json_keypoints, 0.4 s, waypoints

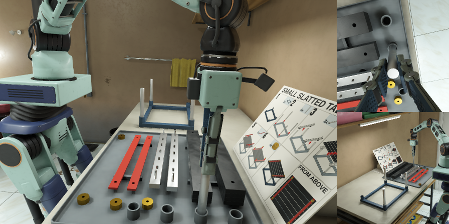R 549 -378 154, 0 0 -100, 3 -100 0, 18. Base. Camera 473 -753 362, -2 96 -28, 100 4 5
{"arm": {"points": [548.5, -377.7, 274.3, 548.1, -358.7, 154.3, 549.3, -396.7, 154.3]}, "base": [0.0, 0.0, 0.000]}

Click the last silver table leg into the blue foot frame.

{"arm": {"points": [548.4, -377.9, 283.2, 548.2, -363.3, 163.3, 549.1, -392.1, 163.2]}, "base": [0.0, -0.1, 0.000]}
